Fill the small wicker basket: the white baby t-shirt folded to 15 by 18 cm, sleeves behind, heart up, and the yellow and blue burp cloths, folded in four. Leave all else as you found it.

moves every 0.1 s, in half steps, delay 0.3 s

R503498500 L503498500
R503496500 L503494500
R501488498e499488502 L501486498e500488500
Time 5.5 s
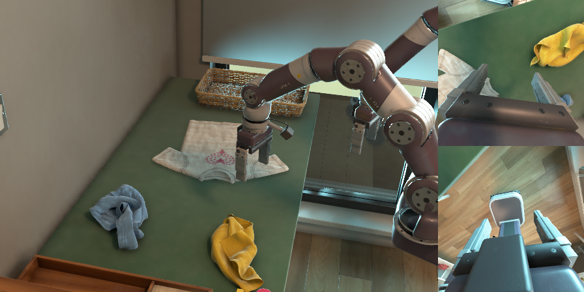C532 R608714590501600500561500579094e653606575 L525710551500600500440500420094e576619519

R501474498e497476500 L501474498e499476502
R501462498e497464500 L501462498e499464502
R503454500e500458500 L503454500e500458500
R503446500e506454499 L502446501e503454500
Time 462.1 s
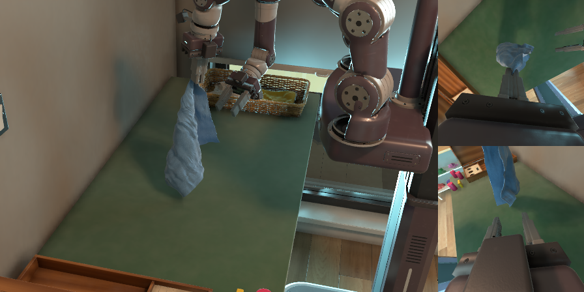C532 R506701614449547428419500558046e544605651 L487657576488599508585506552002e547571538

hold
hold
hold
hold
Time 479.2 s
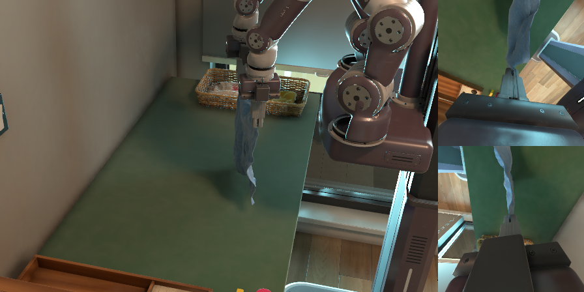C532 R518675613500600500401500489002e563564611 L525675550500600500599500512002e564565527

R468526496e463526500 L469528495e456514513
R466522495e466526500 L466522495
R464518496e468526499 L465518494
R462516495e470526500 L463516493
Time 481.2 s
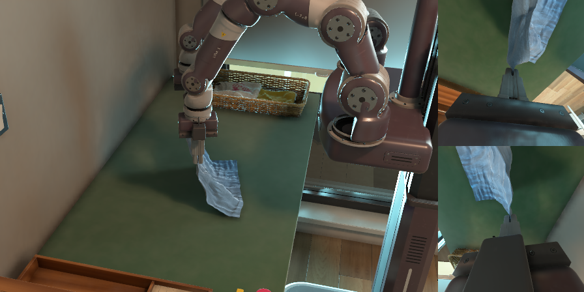C532 R480700609500600500401500489002e532595609 L487700545500600500599500512002e526586533

R472530497 L475532497
R475534497499500504500 L475534497
R477536498499500504500 L477534498
R477536498500500507500 L480536498
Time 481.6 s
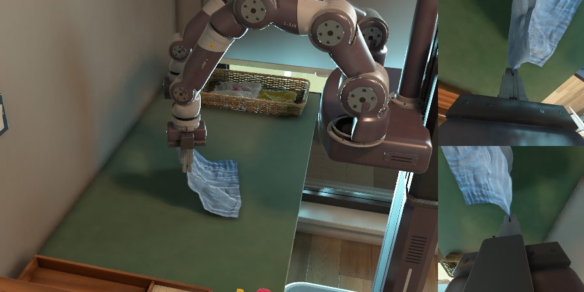C532 R473707608500600500401500489002e527605609 L480706544501600500599499512002e520593533

R480536498500498507500 L480536498
R482536497501498506500 L481536499
R482534497501500506500 L484534498
R486528499 L487528498
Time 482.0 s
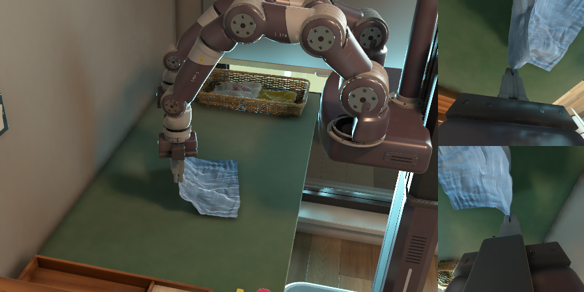C532 R467715607497600500401497489002e524614608 L475714544501600500599499512002e515601533

R490520500499500504500 L491522499
R497510500
hold
hold
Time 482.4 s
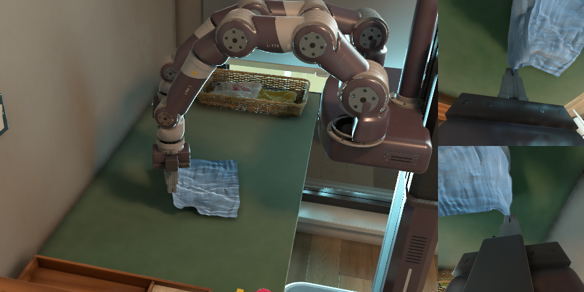C532 R463722607493600500401493489002e523623608 L471722543500600500599500512002e512609533

L503498500
R504498501
R512496501 L504496501500502500500
R522494504499502502500 L508494503
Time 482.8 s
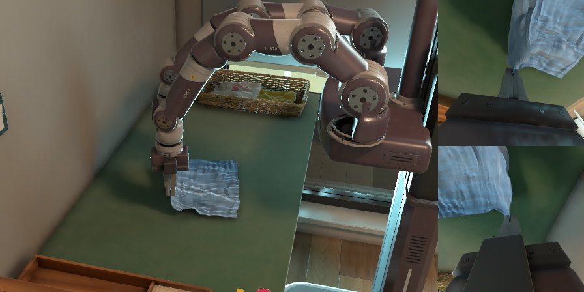C532 R462724607492600500401492489002e523624608 L470723543500600500599500512002e511610533

R532490504500504503500 L512492504502504501500
R540492502499504502500 L516492505500506503500
R543492502499504502500 L519492504
R542494503500504503500 L520494502500504503500
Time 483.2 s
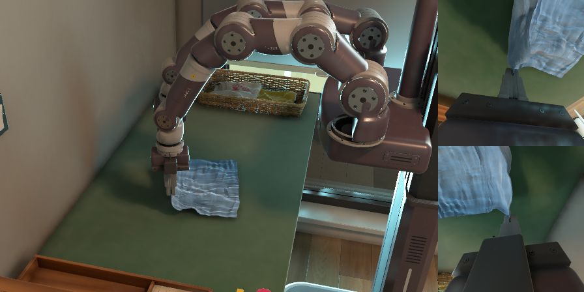C532 R464724607491600500401491489002e523621608 L471723543500600500599500511002e511610534

R542496503500504503500 L522494504500504503500
R540498502500504503500 L523496502502504504500
R540498502499504504500 L523498502502504504500
R542498501499504504500 L526498502501504506500
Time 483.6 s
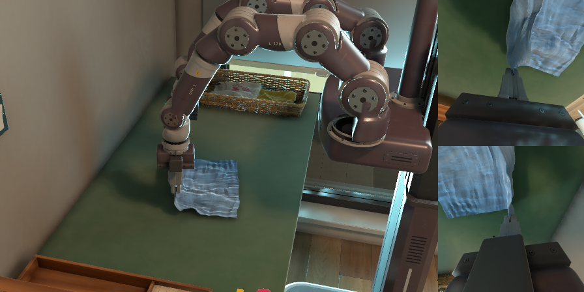C532 R473722608489599500401489492002e525612608 L474722544498600500600502508002e513607534

R540500499498504506500 L530500502501506506500
R538504498499504509500 L533504502501506508500
R537508500499504509500 L534508500503504510500
R537510500500504510500 L536512499505504511500
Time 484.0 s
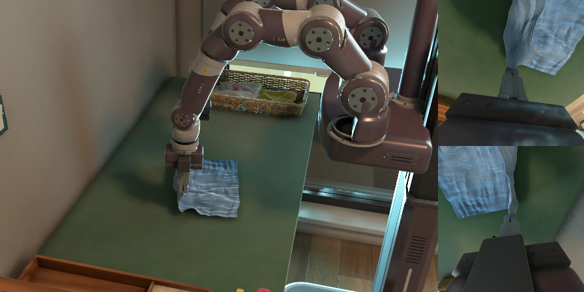C532 R481722608486599500401486496002e528607608 L479722544495600501600505505002e516604534

R534514500499504512500 L536512499503504512500
R531514498498502513500e502502501 L536514499503504512500e519506501
R531516498499502512500 L536516499503502512500e516508502
R533516499499504512500 L536516499503502512500e508508503
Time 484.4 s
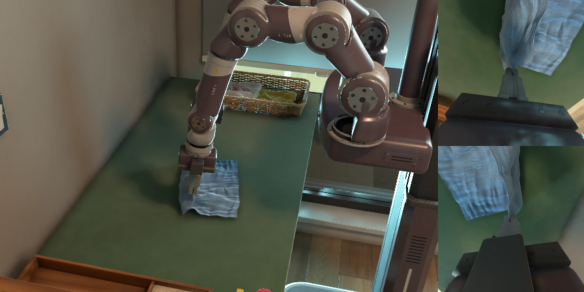C532 R488724608480598500402480498002e530604608 L485723544489599503599511502002e519603535

R533516499499504514500 L536516499505504511500e505510504
R533516499499502514500 L536516499505502511500e505514504
R533518499499502512500 L534516500505502511500e504518505
R533518499499502512500 L533518499503502510500
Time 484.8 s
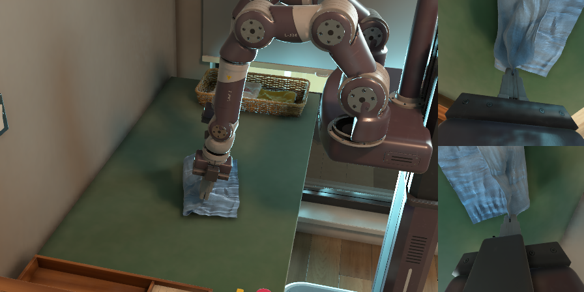C532 R495728608471596499404471501002e530605608 L493727544479598506598521500002e521604535

R533522499499500512500 L533522499503502510500
R530520500499500512500 L530520500503502510500
R523518499499502512500 L524516500504502508500
R516512499 L517512500503500507500
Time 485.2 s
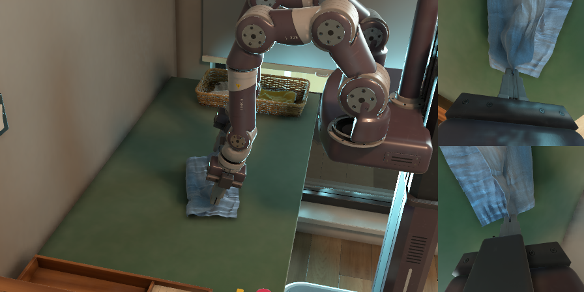C532 R502732607462592499408462503002e530609608 L500732544472596509596528499002e522607536

R510506500499500504500 L510506500
hold
R503500500
hold
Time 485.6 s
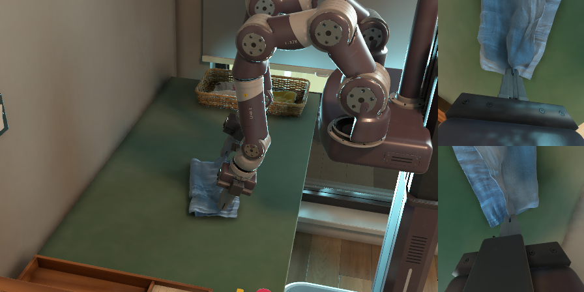C532 R507736607456590499410456504002e530615607 L504735544467594512594533499002e523612537

hold
hold
R504502501 L504502501
R510506500500500503500 L507506500500500503500
R514508501499500504500 L513510499502500504500
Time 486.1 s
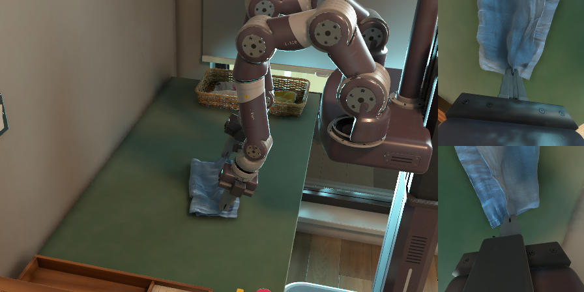C532 R507736607455589499411455504002e530615607 L505736544466593512594534499002e523613537

R517510500499500504500 L516510499502500504500
R517512500499500504500 L514510501504500505500
R517512500501500506500 L514510501
R513508499 L513510499502500504500
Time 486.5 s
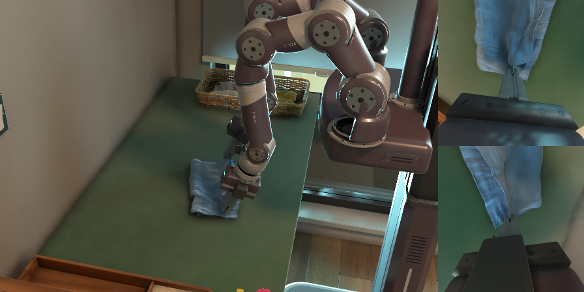C532 R509738607453588499412453504002e530617607 L507738544465593512593536499002e523615538

R510506500500500503500 L510506500
L504502501
L503500500
hold
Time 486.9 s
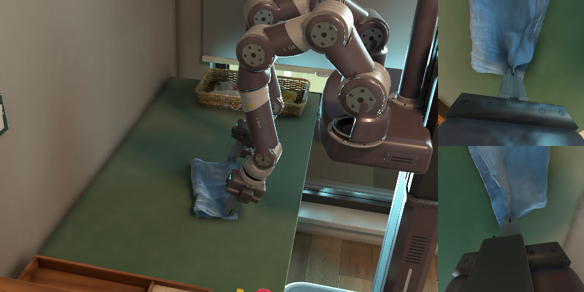C532 R512740607451587499413451504002e529621607 L509740544462592514592538500002e523618538

hold
R503498500500500500526 L502498501500500500525
hold
hold
hold
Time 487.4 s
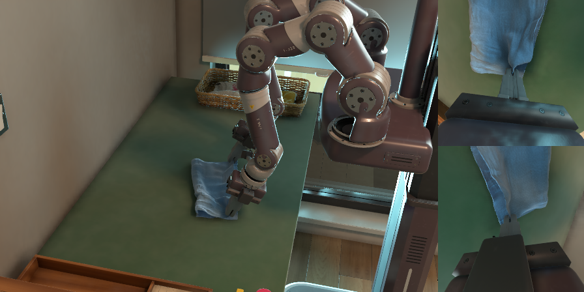C532 R512741607450587499413451504003e529622607 L510740544462591514592538500003e523619538

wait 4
R507488500 L507488497500502500500
R514476501498504499503 L514476495498504499503
R517466500495510496500 L515464496494510498500
R516460499490516493500 L514458498491516499500
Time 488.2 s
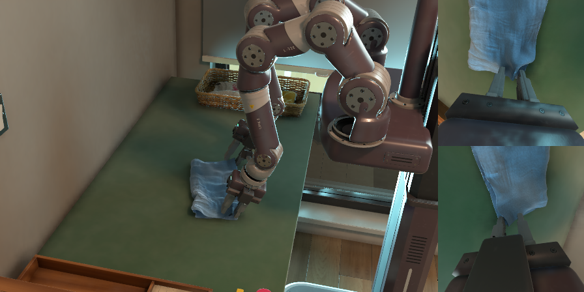C532 R513741607451587499413451504028e529622607 L510740544462591514592538500027e524619538

R513464499487522491500 L508462499490524497500
R507472500485526489500 L504472501487528498500
R506480499487530488500 L503478502487532498500
R504484501487530488503 L505480504488532499503
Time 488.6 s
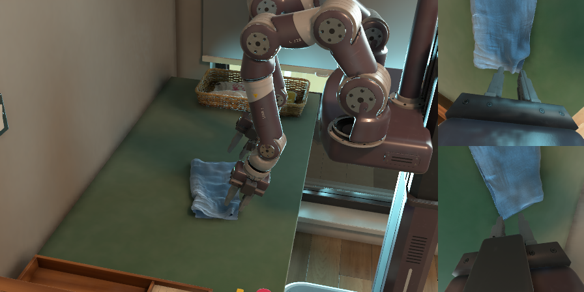C532 R516733607454589499412454514031e531615607 L512733543464593513592537490030e525612538

R506486499487530488500 L504482501488532499500
R506486499488532489500 L504484501488532499500
R504490501487532491500 L503484500488532499500
R503492500487532491500 L500486500488532499500
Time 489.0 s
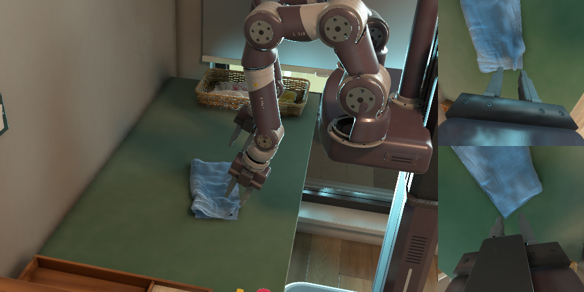C532 R517729607461592499414464537034e533607607 L513728543469594512587534465033e527605538

R503494500490532490500 L500488500488532499500
R502494501490532490500 L498490499488532499500
R500494500490532490500 L496490499488532499500
R500496500491532491500 L496490499488532499500
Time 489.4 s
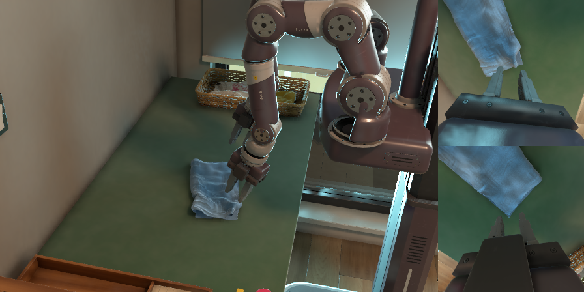C532 R517727607468595499424475560034e534603607 L513725543472595511576529442033e528601537

R503496500491532491500 L494490501488534499500
R503496500491534491500 L493490500490534500500
R500496500491534491500 L493492500491532499500
R500498500493534493500 L493494500491532499500
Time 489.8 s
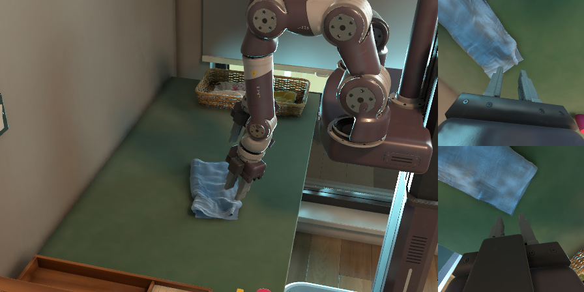C532 R517727607475597500440484578034e534601607 L512723543476597509560522423033e528599537

R499496502493534493500 L490492500491534499500
R499496502494532491500 L491492499491534499503
R500498500494532491500 L493494500491534499500
R500498500496534492500 L492494501491532499500
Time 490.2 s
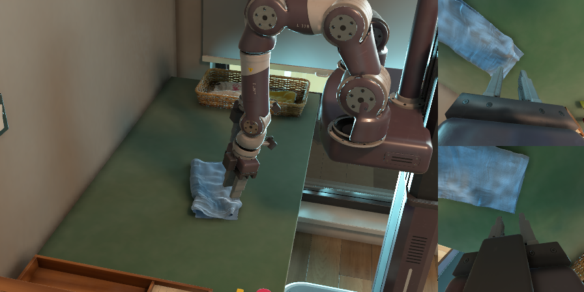C532 R517726607481598500461492592034e534600607 L510722543479597508539516409033e528597536

R500498500496534492500 L490494500491532499500
R500498500496532492503 L493494500493532500500
R499498502496528495500 L494494498493526500500
R502498501498520496500 L496496499496520499500
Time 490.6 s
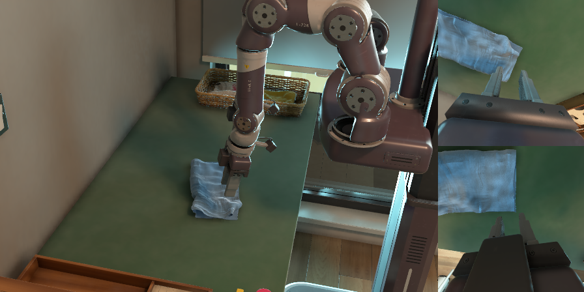C532 R516726607487599500485498599034e534599607 L508720543482598507515510402036e528595536

hold
R502498501498502499500 L500498500
L502498501500500500500
hold
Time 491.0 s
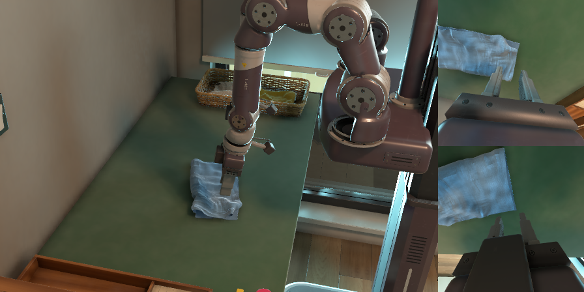C532 R516726608491600500503500600037e534599608 L506720543484598506497506400036e527595536

L503498500
hold
hold
R501500498 L499498502497510500500
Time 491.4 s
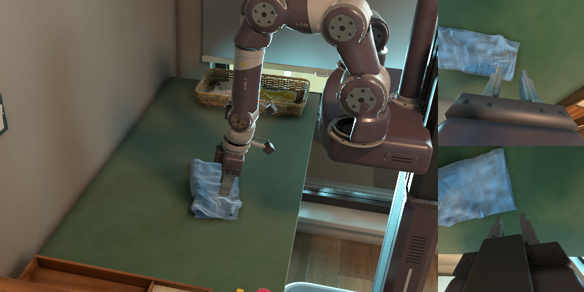C532 R516726608492600500503500600037e534599608 L506720543484599506496506400036e527595536

R501502498 L496498502496520499500
R500504500 L493496503496528499500
R500502500501500498500 L490496503493534500500
R500502500500500497500 L491496506493536500500
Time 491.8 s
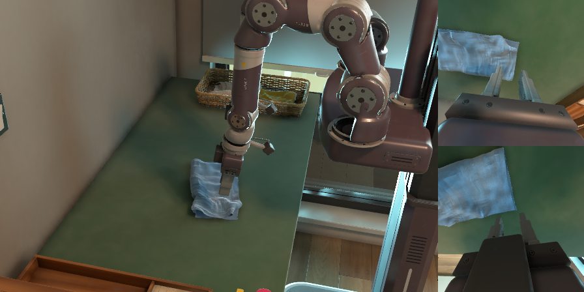C532 R516726608492600500503500600037e534600608 L506720543484599506491504400036e527595536

R500502500 L491496506493536500500
R500504500e497504500 L491496506493538500500e508506499
R500504500501500498500 L491498506494538498500
R500502500 L491498509496538499500
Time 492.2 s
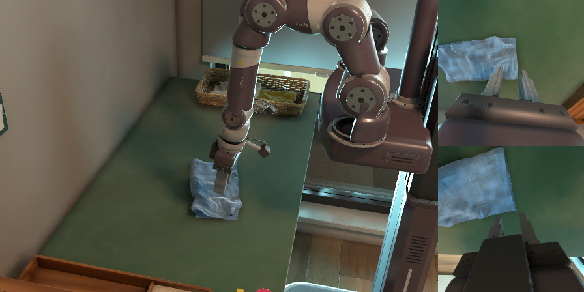C532 R516727608493600500503500600037e533601608 L504719544486599505467500405036e527595536

R499502502501500498500 L491498509496536499500
R499504502 L491498509496536499500
R500504500501500498500 L491498509496536499500
R500502500501500498500 L491498509497538498500
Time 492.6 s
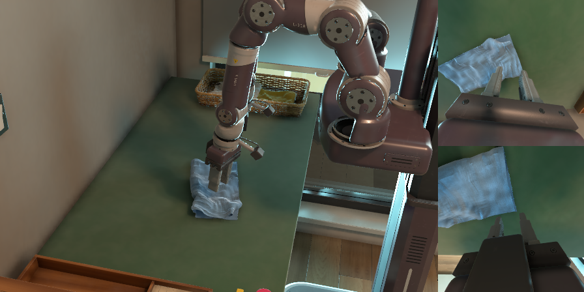C532 R515728608494600500503500600037e533602608 L501719546488599504442496419036e526595537

R500502500 L491498509497538498500
R500502500500498497500 L491498509497538498500
R500502500 L492498511497536498500
R500502500 L492498511497536498500
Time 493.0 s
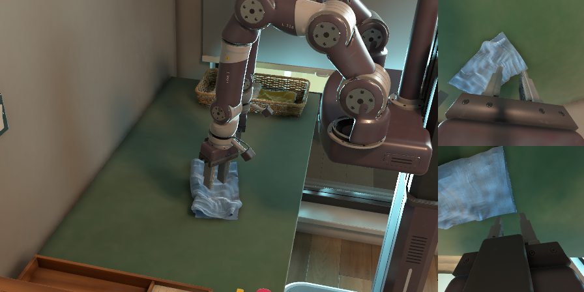C532 R515729608496600500503500600037e533603608 L499719548490599503422494438036e521594539

R500502500 L492498511497538498500
R500502500501500498500 L492500511497538498500
R500502500 L493500513498536496500
R500502500 L492500514498536496500
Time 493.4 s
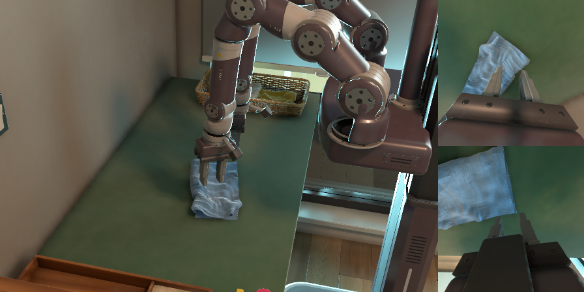C532 R514730608497600500502500600037e532604608 L497719550493600502408494462036e517594542

R500502500498500499500 L492500514498538499500
R500502500 L493498517498538499500
R500502500501500498500 L493498517497538498500
R500502500501500498500 L494500515497538498500
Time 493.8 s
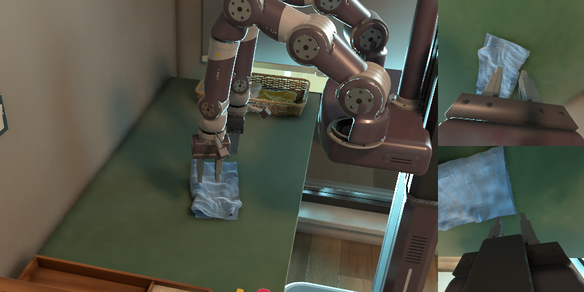C532 R514730608498600500502500600037e532605608 L495719553496600502401496489036e516595544

R500502500 L494500515498536499500
R500502500 L493500517498536499500
R500504500500500497500 L494500518500538497500
R502506501 L493500520500538497500
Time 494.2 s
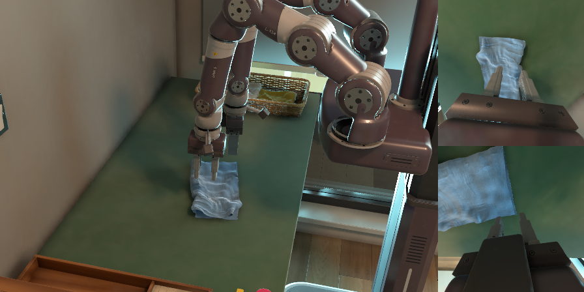C532 R514731608499600500502500600037e531605608 L493719556498600501401498514036e516596546

R503506500 L494500518498538499500
R503506500499500502500 L494500518500538500500
R501508498 L493500520500536500500
R501510498 L493500520500536500500
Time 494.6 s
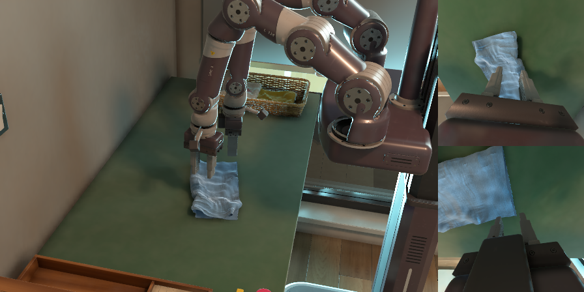C532 R513733608501600500502500600037e530607608 L491720560500600500410500545036e516598548

R501512498497500500500 L494500518500538500500
R502512501 L494500518500538500500
R502510501 L495502521502538501500
R501510498 L495502521502536501500
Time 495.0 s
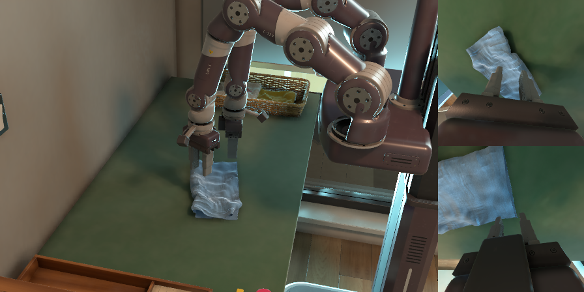C532 R513734608500600499502501600037e530609608 L490720564500600500424500565036e516600550

R501510498498500499500 L495502521500536500500
R503510500497500500500 L495502521500538500500
R503508500 L494504522500538500500
R503508500 L495504524500538500500
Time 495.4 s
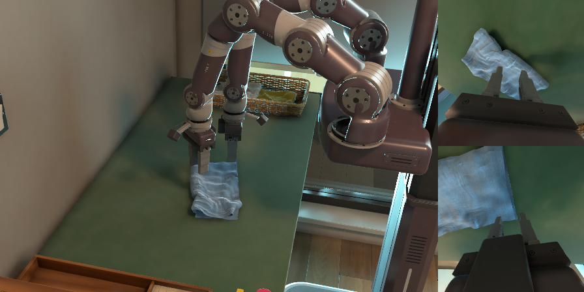C532 R513738608500600498502502600037e529611609 L488721569500600500448500585036e516601553

R501508498498500499500 L495504524502538501500
R501508498497500500500 L495504524502536501500
R501506498 L498504523502536501500
R503504500 L499502519500530500500
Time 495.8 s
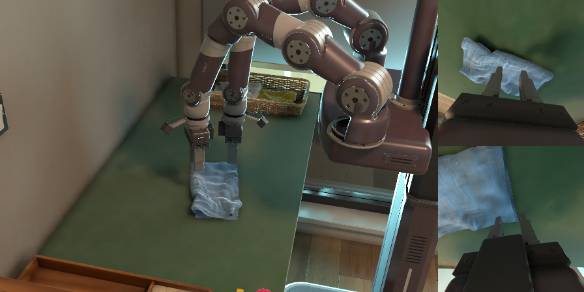C532 R514740608500600497502503600037e529614609 L486722574501600500475500597036e516604556

R503502500498500499500 L499500514500520500500
L500500507500510500500
hold
hold
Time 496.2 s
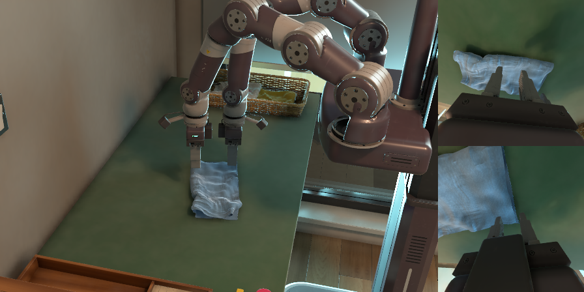C532 R514741608500600495502505600037e530616610 L486723579501600500498500600036e517606558

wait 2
R503504500
R503508500
R503510500
R501508498
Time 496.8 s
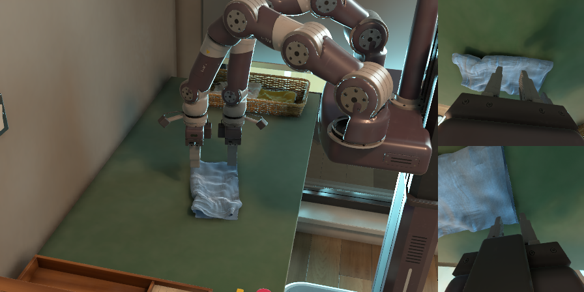C532 R513741608500600495502505600037e530616610 L485723579501600500501500600036e517607559

R501506498
hold
hold
hold
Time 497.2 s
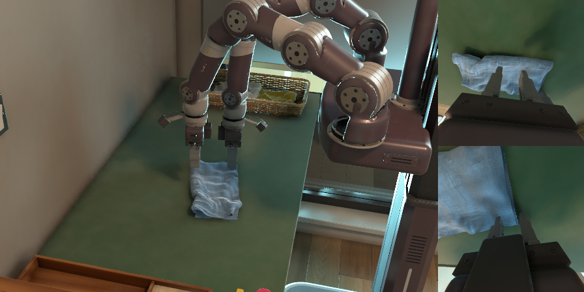C532 R514744608501600495502505600037e530618610 L485723579501600500501500600036e517607559

R502500501
R502502501
R503502500
hold
hold
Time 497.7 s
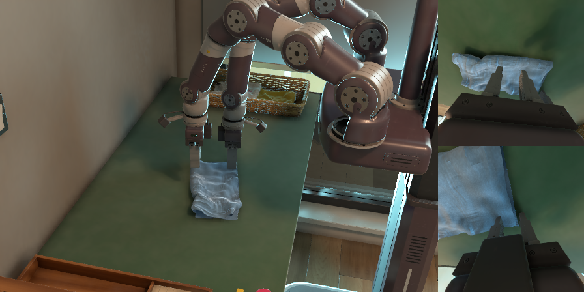C532 R513744608500600495502505600037e530618610 L485723579501600500501500600036e517607559

R501502498
R501504498
R503504500
hold
hold
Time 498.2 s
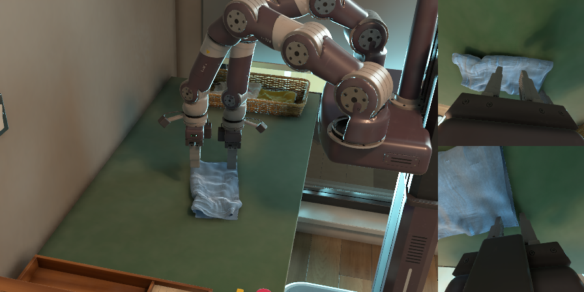C532 R513745608500600495502505600037e530619610 L485723579501600500501500600036e517607559

R502504497500500500492
R502504494500500500485
R502504494
R502504494502500501490
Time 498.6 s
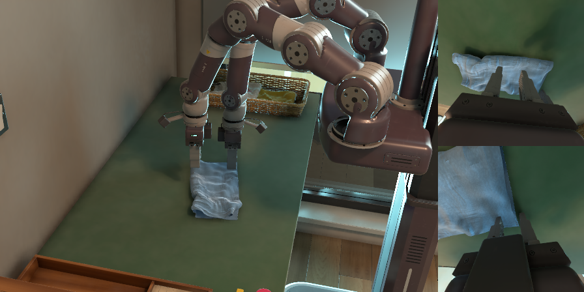C532 R513745608500600495502505600037e530619610 L485723579501600500501500600036e517607559

R503504492502500501490
R504504495500500500494
R503504492
R503506492
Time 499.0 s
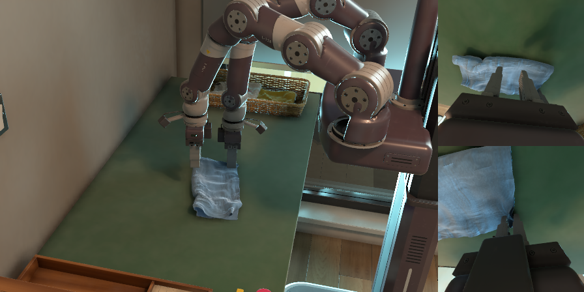C532 R513745606500600495502505600012e530619609 L485723579501600500501500600036e517607559

R503504492
R503504492
hold
hold
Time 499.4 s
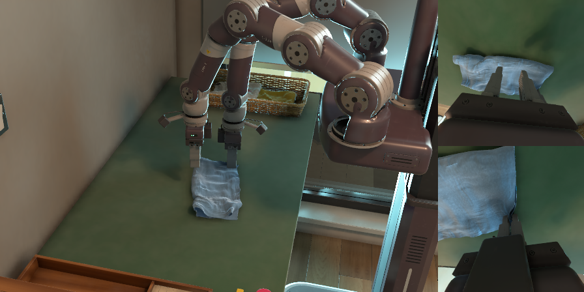C532 R513745606500600495502505600007e530619609 L485723579501600500501500600036e517607559

hold
R501500496501500506500 L500498500
R501496496502500511500 L498498503
R500492497501500518500 L499498509
R501488498502500521500 L499498514
